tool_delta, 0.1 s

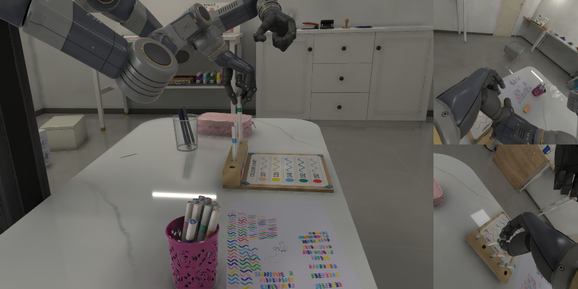R 54 215 997, 0 100 -3, 98 0 19, 3, tips 16 37 124, 23 54 125, 6 56 125, -10 42 56, -22 42 51. L 129 66 961, -51 55 -67, -83 -10 55, 14, tips 17 -27 106, 17 -67 107, 6 -43 74, -10 -40 66, -22 -38 59. Base. Camera 404, -1 33 95, 100 3 0

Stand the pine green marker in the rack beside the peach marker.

R501496503500500500497t500509497i499495498m500495497r500500500l501500500 L500500500500500500501t500500500i500500500m500500499r500500500l500500500
